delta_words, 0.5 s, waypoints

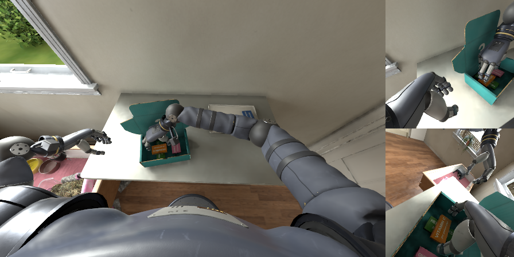R -163 561 275, 0 100 0, -98 0 -20, 79, tips 15 0 124, 24 94 125, 6 94 125, -10 41 63, -22 40 57. L -367 489 233, 40 91 -5, -12 0 -99, 34, tips 15 -22 124, 21 -71 126, 4 -71 125, -12 -72 122, -27 -74 109. Base. Head 5 56. Camera 1483, 0 83 55, 100 0 0

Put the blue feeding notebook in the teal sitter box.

R right 96 up 57 away 9 cw 2 close 1t500500500i500500500m500500500r500500502l501500502 L right 0 close 1t500500500i500500500r500500501l500500500 B500500500 E500500
